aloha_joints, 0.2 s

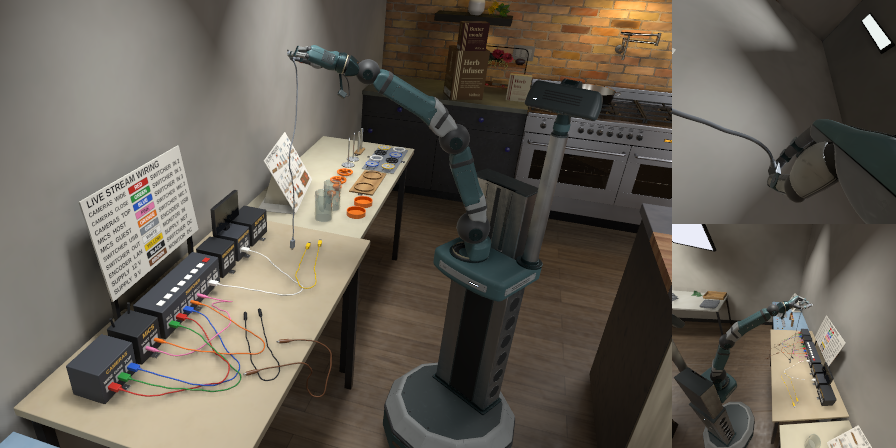R joints 43 13 49 13 -59, 513 -448 1689, 28 -96 -8, 80 18 57, 3, tips 17 34 124, 19 60 125, 7 45 62. Torso joints 647. Base. Camera 1528 980 2043, -57 -67 -48, -77 63 3
[0.747, 0.219, 0.854, 0.220, -1.021, 0.03, 0.017, 0.034, 0.124, 0.019, 0.060, 0.125, 0.007, 0.045, 0.062, 0.647, 0.000, 0.000, 0.000]

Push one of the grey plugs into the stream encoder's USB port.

[0.747, 0.219, 0.854, 0.221, -1.021, 0.00, 0.022, 0.059, 0.114, 0.020, 0.035, 0.114, 0.007, 0.045, 0.062, 0.647, 0.000, 0.000, 0.000]
